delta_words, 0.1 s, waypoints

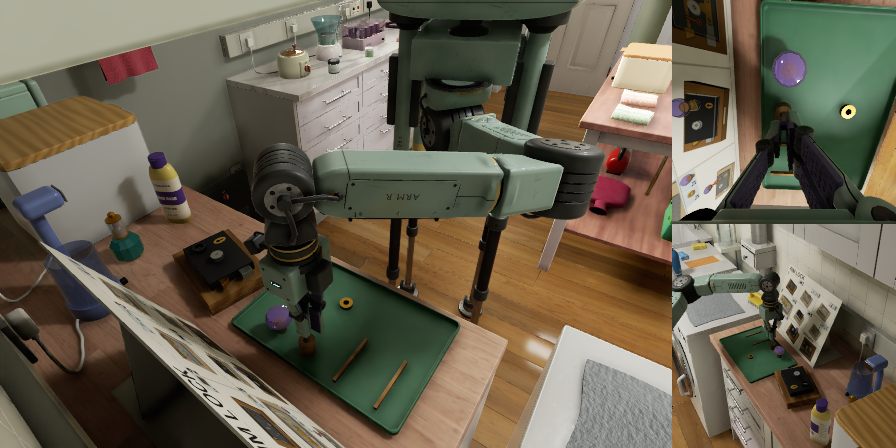R -71 471 372, 0 100 0, 56 0 83, 6. Base. Camera 549, -3 61 79, 100 6 0

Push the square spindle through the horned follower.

R up 30 tipaway 0 close 6 B500501500
